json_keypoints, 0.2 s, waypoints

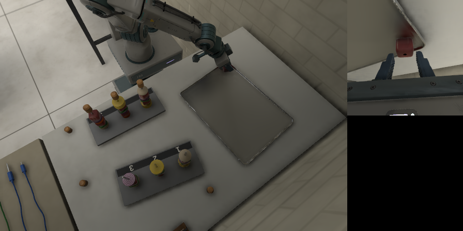R 463 265 41, 21 56 -80, -94 35 0, 42. Base. Camera 804 -213 712, -35 20 -92, 51 86 -1
{"arm": {"points": [438.0, 198.7, 137.8, 491.8, 254.8, 41.3, 433.9, 276.1, 41.2]}, "base": [0.0, 0.0, 0.000]}

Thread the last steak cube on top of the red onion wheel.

{"arm": {"points": [438.5, 198.4, 123.8, 492.6, 254.5, 27.5, 434.7, 276.0, 27.2]}}
